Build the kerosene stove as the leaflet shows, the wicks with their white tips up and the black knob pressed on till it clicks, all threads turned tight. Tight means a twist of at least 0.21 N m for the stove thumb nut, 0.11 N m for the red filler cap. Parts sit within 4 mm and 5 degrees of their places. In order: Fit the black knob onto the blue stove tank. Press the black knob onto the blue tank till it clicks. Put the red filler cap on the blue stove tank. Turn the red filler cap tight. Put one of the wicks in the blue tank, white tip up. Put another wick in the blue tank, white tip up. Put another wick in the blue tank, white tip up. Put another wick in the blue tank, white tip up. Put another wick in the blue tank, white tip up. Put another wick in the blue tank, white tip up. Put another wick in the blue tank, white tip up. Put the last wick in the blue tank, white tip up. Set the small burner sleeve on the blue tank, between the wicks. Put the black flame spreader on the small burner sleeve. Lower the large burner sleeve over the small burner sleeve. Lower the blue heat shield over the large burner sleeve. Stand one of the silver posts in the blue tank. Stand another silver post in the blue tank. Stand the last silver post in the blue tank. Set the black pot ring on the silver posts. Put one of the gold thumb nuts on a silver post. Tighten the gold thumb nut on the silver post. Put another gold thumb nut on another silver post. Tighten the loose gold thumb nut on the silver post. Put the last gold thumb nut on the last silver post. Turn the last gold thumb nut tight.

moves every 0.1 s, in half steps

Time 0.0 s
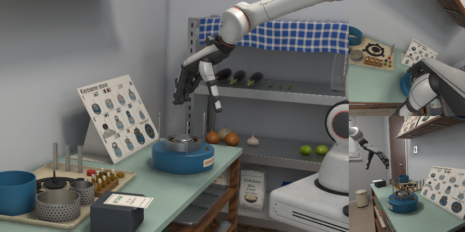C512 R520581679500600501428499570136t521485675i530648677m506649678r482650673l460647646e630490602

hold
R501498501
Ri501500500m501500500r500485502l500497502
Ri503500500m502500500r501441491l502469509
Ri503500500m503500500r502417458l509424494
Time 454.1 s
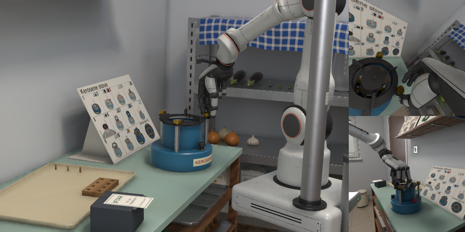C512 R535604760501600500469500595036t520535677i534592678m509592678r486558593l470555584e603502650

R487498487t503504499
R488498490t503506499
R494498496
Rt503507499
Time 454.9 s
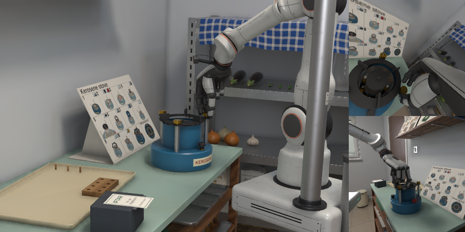C512 R533604758501600500469500595034t521537677i534592678m509592678r486558593l470555584e604502650

R480498501499502503500t504510499
R477498503
R479498506t502511498
R485498510t500510498
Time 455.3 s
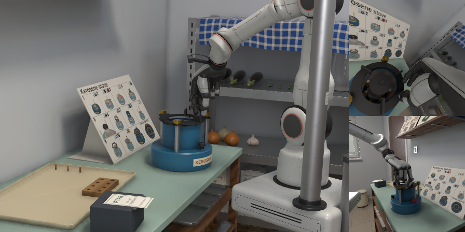C512 R528604758500600499470500595029t525542677i534592678m509592678r486558593l470555584e602502652

R488498512
R489498514t498506498
R495498516t497504499
R498500519t497500500
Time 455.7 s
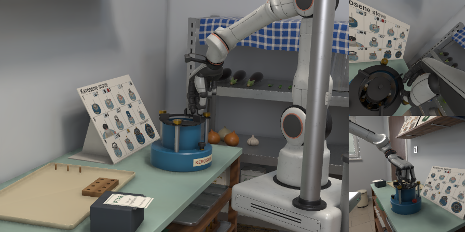C512 R526604762500600499470501595022t523549675i534592678m509592678r486558593l470555584e600501655

R502498521t498495501
R505500520t498494501
R511500517t498493501
R514498515
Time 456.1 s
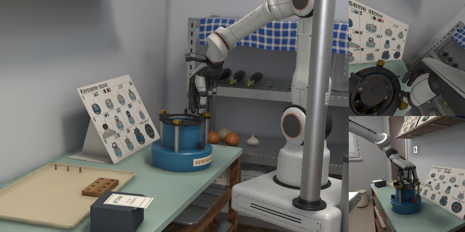C512 R527604766500600499470501595027t524544676i534592678m509592678r486558593l470555584e598501658

R520498513t496495500
R521500507t496495500
R521500501t495494501
R523502497
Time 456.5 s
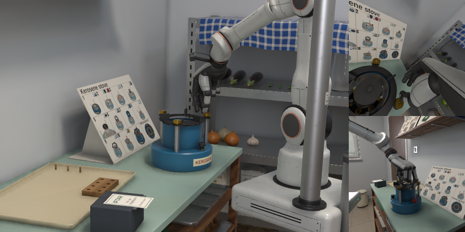C512 R531603768499600500470500595027t522544676i534592678m509592678r486558593l470555584e599501657

R523502493t495492501
R522502487t496491501
R518502482t498490502
R516502479
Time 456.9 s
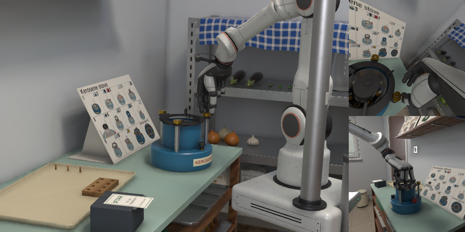C512 R535604766499600500470500595031t517540676i534592678m509592678r486558593l470555584e601501654

R510500479t502492502
R506500481t504495501
R500498482t504499500
R496500484t504502500
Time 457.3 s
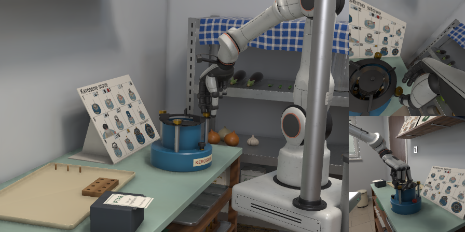C512 R536604762500600500470500595036t519535677i534592678m509592678r486558593l470555584e603502651

R493500486t503503500
R488498486t504504500
R485498487t504505500
R482498491t504506499
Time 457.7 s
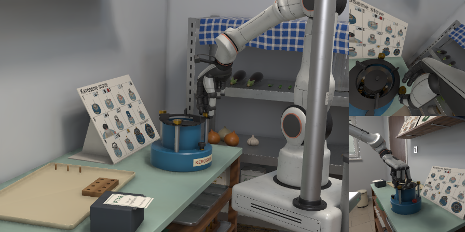C512 R533604759500600500470500595035t520535678i534592678m509592678r486558593l470555584e604502650

R479500495t504507499
R479498499t504508499
R479498504
R481498507t502509498
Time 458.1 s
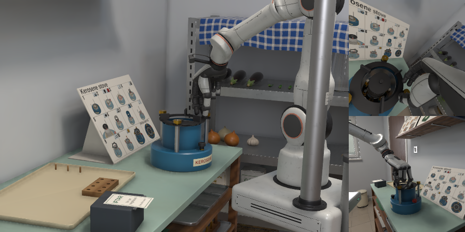C512 R529604758500600500470500595033t524538678i534592678m509592678r486558593l470555584e603502652

R485498510t500509498
R487498511
R492498515t498506498
R495500518t497504499
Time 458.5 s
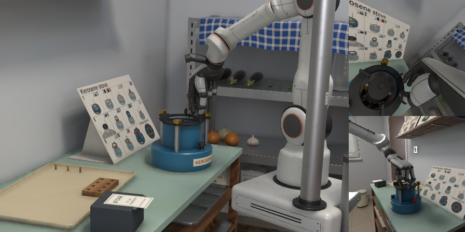C512 R526604761500600499470500595025t524546675i534592678m509592678r486558593l470555584e600501655

R500500518t497501499
R504498521t497499500
R508498521t497497500
R511498517t497496501
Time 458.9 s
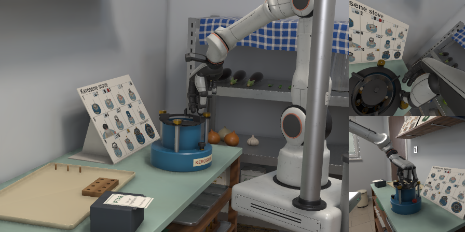C512 R527604765500600499470501595026t523545675i534592678m509592678r486558593l470555584e598501657

R516498514t496496501
R520500513t496496501
R521500507t496496501
R521500501t496495501
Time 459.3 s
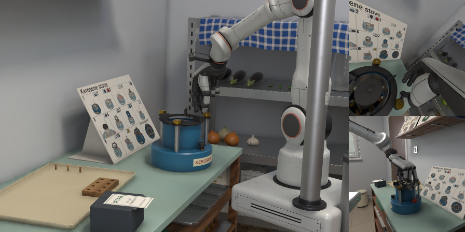C512 R530604768499600499470500595027t522544676i534592678m509592678r486558593l470555584e598501658

R522500496
R522500491t497494501
R520502486t498493501
R518502482t499492502
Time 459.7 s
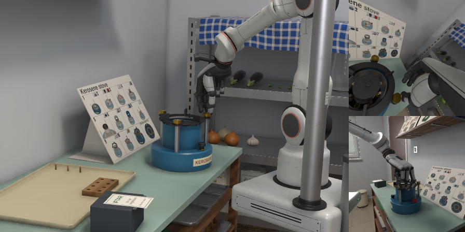C512 R534604766499600500470500595027t518544676i534592678m509592678r486558593l470555584e600501655

R514500479t501491502
R510500479t502492502
R504500480t503494501
R497500481t504497500
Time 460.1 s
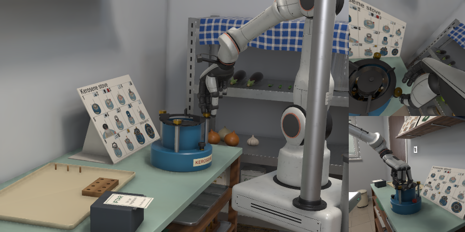C512 R536604762499600500470500595035t518535678i534592678m509592678r486558593l470555584e602502651

R494500483t504500500
R490500485t504502500
R487498487t505503500
R486498489t505505499
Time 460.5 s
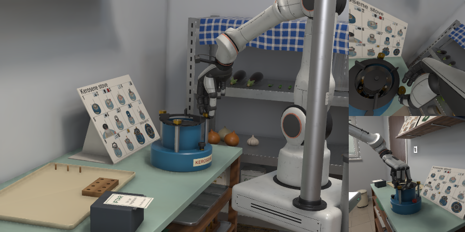C512 R534604759500600500470500595036t521534678i534592678m509592678r486558593l470555584e604502650

R487498493500500500500t503506499
Rt503507499
Rt503508499
Rt503509498
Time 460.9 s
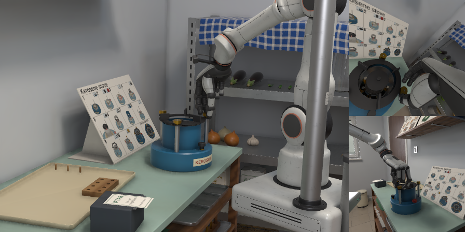C512 R533604758500600500470500595035t521536677i534592678m509592678r486558593l470555584e604502650

hold
R496498502t503510498
R490498503
R483496502t503511498
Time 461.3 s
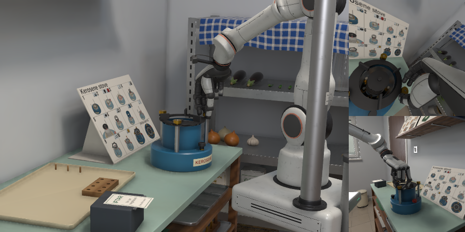C512 R531604758500600500470500595034t522537677i534592678m509592678r486558593l470555584e603502650

R481496503
R481498507t502512498
R483498511t500511498
R486498512t498509498
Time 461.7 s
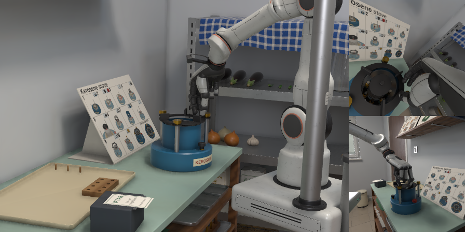C512 R527604759500600500470500595026t525545676i534592678m509592678r486558593l470555584e602501653

R491498513
R495498516t496502499
R498500519t497499500
R502498521t497497501
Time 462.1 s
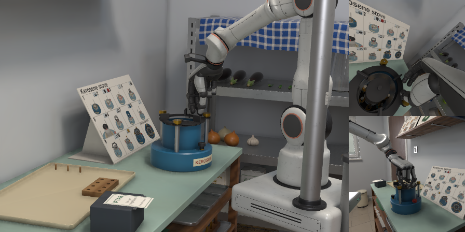C512 R526604763500600500470500595023t522548675i534592678m509592678r486558593l470555584e600501656

R505498520t498495501
R511498517t498494501
R514500515t497494501
R518500513
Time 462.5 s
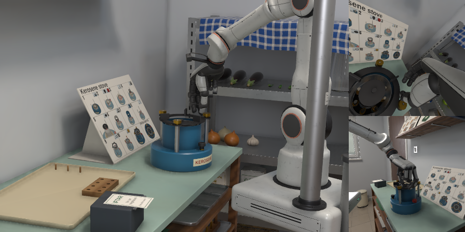C512 R528604767500600500470500595027t523544676i534592678m509592678r486558593l470555584e598501658

R521500507t496495501
R521500503t496495501
R523500497t496494501
R523500493t496493501
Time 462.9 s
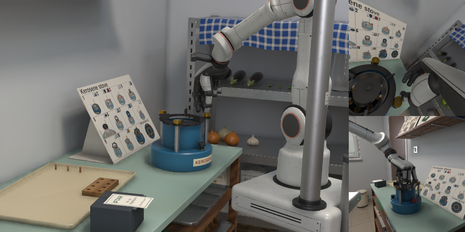C512 R532604768500600500470500595026t521545676i534592678m509592678r486558593l470555584e599501657

R521502488t497492501
R519502484t499491501
R515500481t501491502
R512500479t502492502
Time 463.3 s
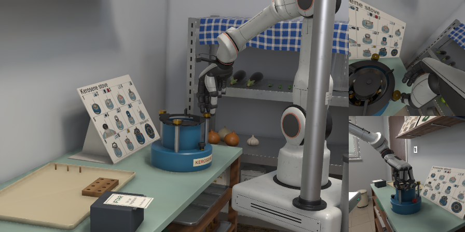C512 R536604765500600500470500595032t517539677i534592678m509592678r486558593l470555584e601501653

R505500479t503494501
R500500482t504497501
R496500482t504500500
R492500484t504502500
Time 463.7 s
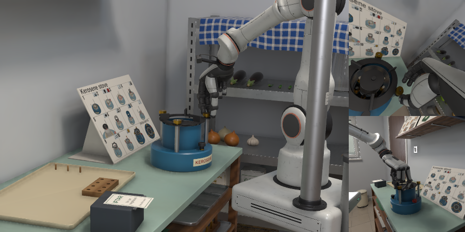C512 R535604761500600500470500595037t519534678i534592678m509592678r486558593l470555584e603502650

R488498486t504504499
R487498487t504505499
R490498485t503506499
R495498480t503507499
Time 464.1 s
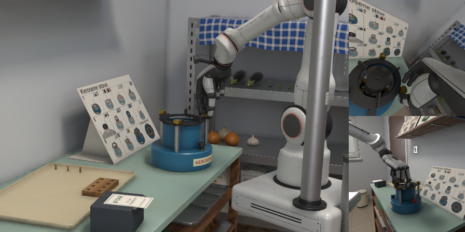C512 R533604758500600500470500595033t522538677i534592678m509592678r486558593l470555584e604502649

R499498485t502506499
R502500495
Rt498500500
Rl500500501
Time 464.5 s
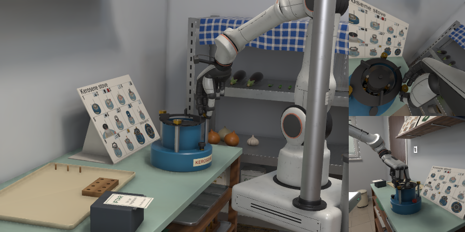C512 R533604756500600500470500595029t522542676i534592678m509592678r486558593l470555584e605502648

Rt498500500i500499500m500498500
R502500499t499506500i500493500m500493500
R501502497500502500500t500501500i500499500m501500500
R501502497500512500500t501507498i499498499m500498499r500500498l500500498
R500500500500526500500t501514495i499497498m500496497r500500496l501500496
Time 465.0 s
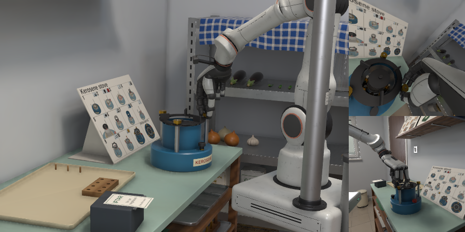C512 R533604756500600500474500596024t521544676i534589677m509590677r486557593l470555584e605502648

R500500500500538500500t502521493i498492497m499491496r500500496l501501496
R499498503499546498500r500500496l501501496
R499498503501548497500i499493498r500500496l501501496
R501498502501548497500t503519495r500500496
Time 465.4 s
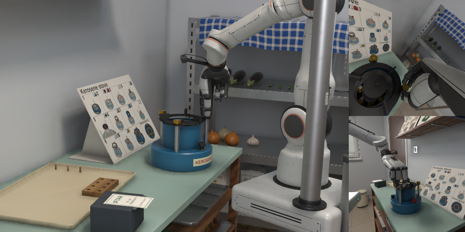C512 R533604756499600500505500600019t521547675i533587676m508587676r486557588l470557579e603502652

R501498502499550498500r500501496l500501497
R501498502499550498500t503519494i499492498r499501496l500501497
R501498502499548498500t505520494m500492497r499501496l500501497
R501498502499550498500t507520494i498492498r499501497l500501497
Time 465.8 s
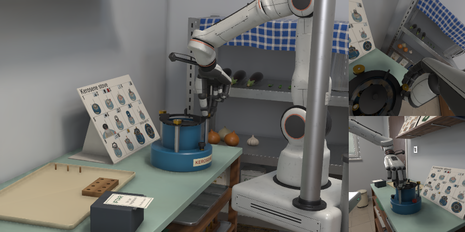C512 R533604756499600500542500591018t520548675i534587677m508587676r486558583l470558575e596502659

R501498502499550498500
R501498502499550498500r500502498l500501498
R501498502499548498500
R501498502497548499500
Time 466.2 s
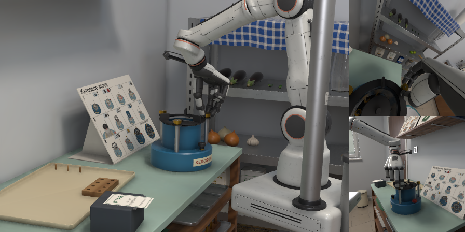C512 R533604756500600501572500569018t521548675i533587677m509587676r486560580l469559572e587503666

R503498501497548499500
R503498501497546499500
R503498501500530500500
hold
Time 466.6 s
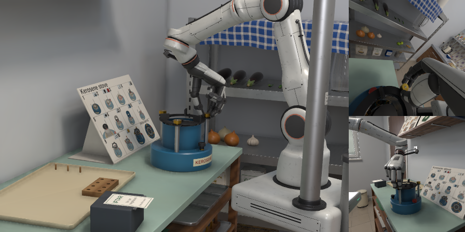C512 R533604756500600501590500544018t521548675i533587677m509587676r486560580l469559572e580505673

hold
R504498503497496499500t503516495i499492498m500493498r500501499
R504498504497488499500t501506498i499497499m500497499
R504498504500460500500t500499500i500501500m500501500r500499500
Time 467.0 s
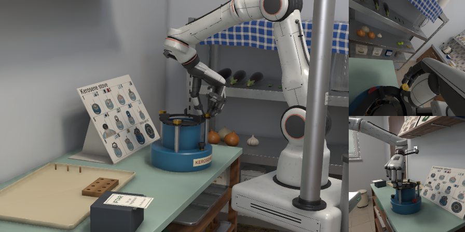C512 R533604756500600499588500547019t521547676i534587677m509587677r486561579l469559572e580505673

R504498503501432502500i500502500m500502500r500499500
R504498500501418502500t500500499i500503500m500503500
R505500497501416502500t500500499i500502500
R505500497501416502500i500501500m500500499
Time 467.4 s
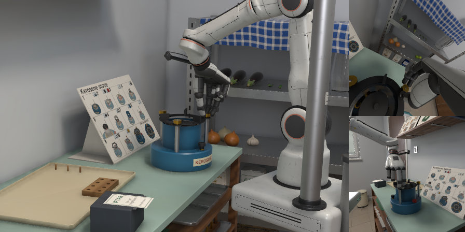C512 R533604757501600499549501587024t521544675i533589677m509590677r486560580l469559572e593502662

R505498497502418504500t499501500i500499500m500499500
R504498498502426504500t498502500
R503498496502432504500
R503498496502442504500t499503500
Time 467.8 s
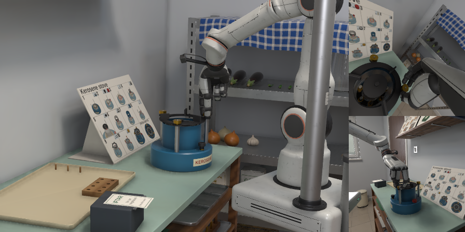C512 R533604756501600498494502600023t520545676i533589677m509589676r486560580l469559572e603502652

R504498498502452504500
R503498501502460504500t500501500
R500498500502464504500
R499498498501464502500
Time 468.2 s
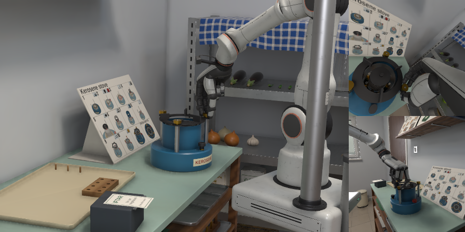C512 R534604756501600499462501592023t521545676i533590677m509589676r486560580l469559572e605502648

R496498497499464503500
R496498497500464504500l499500500
R494498496500464504500i502497499
R493498495499464503500t500501499
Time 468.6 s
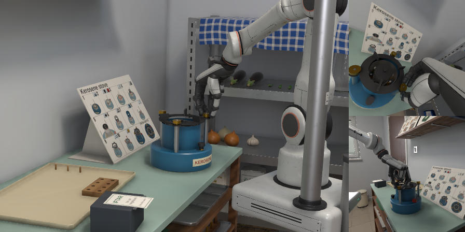C512 R534604757501600500439501579023t520545676i533589677m509589676r486560579l468559572e604502648

R496498496499462503500
R499498498499458503500l501500500
R498496501499456503500i499501501
R498498501499456503500t501502500
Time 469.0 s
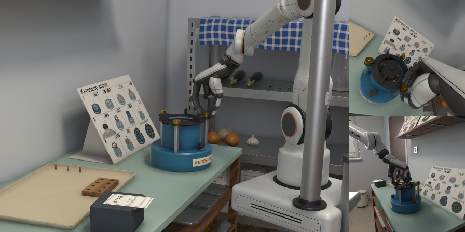C512 R533604756501600500417501556024t520544675i534589677m509589676r486560579l468559572e601501653

R499498503499464503500
R501498502499482503500t500504500
R501498502t500504499
R500498500498500501500t499505499
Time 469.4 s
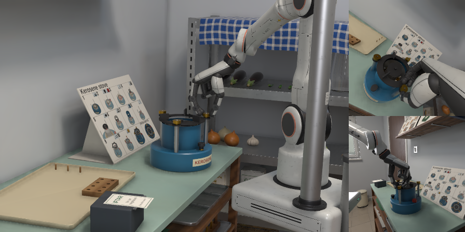C512 R533604756500600500409500542024t522544676i533589678m509589676r486560579l468559572e599501657

Rt499505498
hold
Rt499499500i500496500m500498501r500498514l502496513
R500500500t499498501
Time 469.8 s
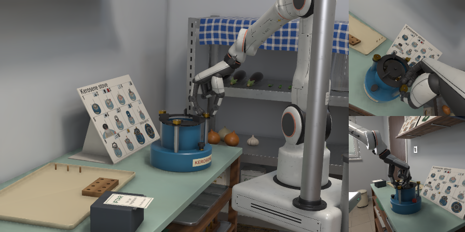C512 R533604756500600500409500542024t522543676i533589678m509589677r486558583l469557575e599501657

Ri500496500m500497501
Rt500499500i500496500m500496500
Rm500496500
Rt500504500i500499500m500500499
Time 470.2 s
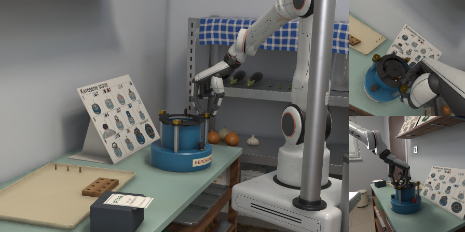C512 R533604756500600500409500542022t521541676i534584678m509584678r486558593l470555585e599501657

Rt501510498i499497499m500498499r500500497l500501497
Rt501512497i499497498r500500496l501500496
R500500500500506500500t501511497i499495498m500496499r500500496l501501496
R500500500500518500500t501511497i499494498r500500496l501501496
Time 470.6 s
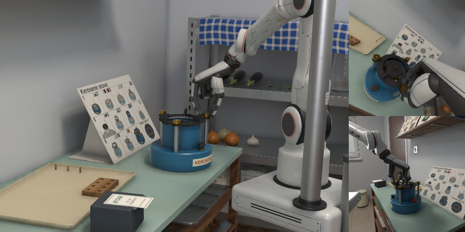C512 R533604756500600500410500543019t521544676i533584678m509583677r486558590l470556581e599501657

R500498500499530498500t501513497i499493498m500495498r499500496l501501496
R500500500499542498500t502516496i499492498m500495498r499501496
R501500497500544500500t503519495i499490497m500493497r500501496l500501497
R502500499502542499500t503521494i498490497m500492497r500501496l500501497
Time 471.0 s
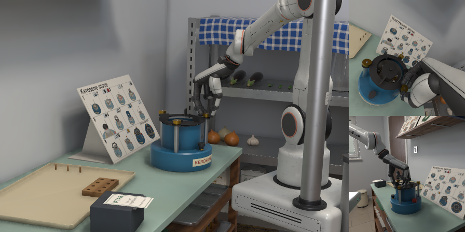C512 R533604756500600499426501567017t520545676i534584678m509583677r486558585l470557577e602502651

R502502499501538497500t504522493i498489496m499491496r500501496l500501497
R502502499501536497500l500501497
R502502499501534497500r499502498
R500502500499534498500r499502498l500501499
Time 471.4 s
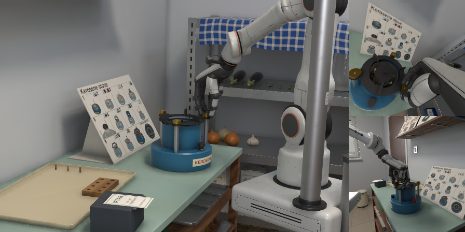C512 R533604756500600499447501585016t520546676i534584678m508582677r486559581l469558573e604502648

R501502502499536498500
R503502501501538497500
R503502501501540497500
R501502502501544497500
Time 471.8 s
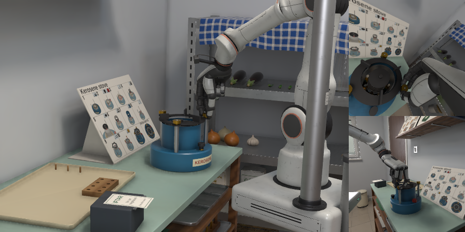C512 R533604756499600499474501596016t520546676i534583677m508582676r485560580l469559572e605502648

R501502502499548498500
R501502502499550498500
R502500504501552497500t506522494r500501499
R502500504500550496500
